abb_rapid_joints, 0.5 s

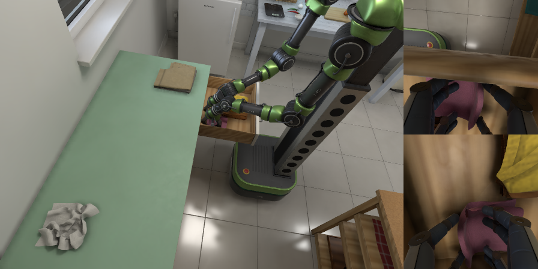R joints -34 6 68 -30 -45 -130, 474 -3 35, -3 0 -100, -100 1 3, 40, tips 0 -29 146, 12 28 147, -12 28 147. L joints -21 -1 76 -19 -40 -149, 475 93 35, -4 0 -100, 100 -1 -4, 41, tips 0 30 146, 12 -28 146, -12 -28 147. Torso joints 657. Base. Camera 522 981 1190, 0 -58 -82, -99 -13 9
T_ROB_R: MoveAbsJ [-33.6,6.0,67.9,-29.6,-44.7,-130.2], vmax, fine, tool0;
T_ROB_R: g_MoveTo 40.5;
T_ROB_R: Set_thumb [0.0,-29.5,145.6];
T_ROB_R: Set_index [11.5,28.1,146.7];
T_ROB_R: Set_middle [-11.5,28.1,146.7];
T_ROB_L: MoveAbsJ [-21.0,-0.7,75.7,-19.2,-40.3,-148.5], vmax, fine, tool0;
T_ROB_L: g_MoveTo 40.7;
T_ROB_L: Set_thumb [0.0,29.7,145.6];
T_ROB_L: Set_index [11.5,-28.1,146.3];
T_ROB_L: Set_middle [-11.5,-28.0,146.8];
Set_torso [657.4];
Set_base [0.0,0.0,0.0];

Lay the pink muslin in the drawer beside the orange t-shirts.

T_ROB_R: MoveAbsJ [-34.6,1.9,80.0,-28.6,-50.9,-132.9], vmax, fine, tool0;
T_ROB_R: g_MoveTo 40.7;
T_ROB_R: Set_thumb [0.0,-29.5,145.5];
T_ROB_R: Set_index [11.5,28.3,146.7];
T_ROB_R: Set_middle [-11.5,29.0,147.0];
T_ROB_L: MoveAbsJ [-21.9,-4.7,87.1,-18.9,-45.9,-149.7], vmax, fine, tool0;
T_ROB_L: g_MoveTo 40.9;
T_ROB_L: Set_thumb [0.0,29.6,145.6];
T_ROB_L: Set_index [11.5,-28.2,146.2];
T_ROB_L: Set_middle [-11.5,-28.1,146.9];
